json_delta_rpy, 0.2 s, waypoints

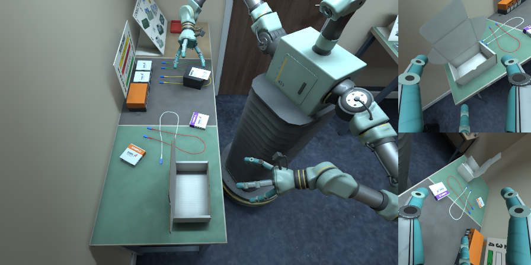R 379 -386 1112, 44 75 -50, 90 -34 28, 142, tips 0 -82 147, 71 41 147, -71 41 147. L 486 228 1088, 67 -55 -50, -63 -78 1, 142, tips 0 82 147, 71 -41 147, -71 -41 147. Base. Camera 786 352 1774, -31 -46 -83, -86 51 4

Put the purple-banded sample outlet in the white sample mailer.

{"right": {"position": {"x": 7.2, "y": 2.6, "z": -1.0}, "rotation": {"roll": 0.8, "pitch": -2.0, "yaw": -1.0}, "grip": 0.92, "thumb": {"thumb_x": 0.0, "thumb_y": 12.0, "thumb_z": 0.0}, "index": {"index_x": -10.0, "index_y": -6.0, "index_z": 0.0}, "middle": {"middle_x": 10.0, "middle_y": -6.0, "middle_z": 0.0}}, "left": {"position": {"x": -2.3, "y": -10.0, "z": 1.1}, "rotation": {"roll": -2.1, "pitch": 0.0, "yaw": -1.5}, "grip": 0.91, "thumb": {"thumb_x": 0.0, "thumb_y": -12.0, "thumb_z": 0.0}, "index": {"index_x": -11.0, "index_y": 6.0, "index_z": 0.0}, "middle": {"middle_x": 11.0, "middle_y": 6.0, "middle_z": 0.0}}, "base": {"forward": 0.0, "left": 0.1, "turn_left": 0.0}}
